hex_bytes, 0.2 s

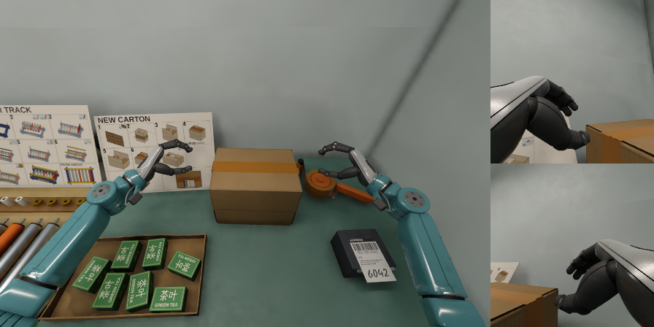R 233 407 431, -81 40 43, 7 -65 75, 40, tips 15 19 124, 21 74 125, 4 75 125. L -175 406 441, 83 40 39, 4 65 -76, 40, tips 15 -19 125, 21 -75 125, 4 -74 125. Base. Head 0 44. Camera 634, 0 69 72, 100 0 0

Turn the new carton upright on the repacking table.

73C6C295780080080094E80080080080080080080080080073794495A80080080094A800800800800800800800800800800800800800800
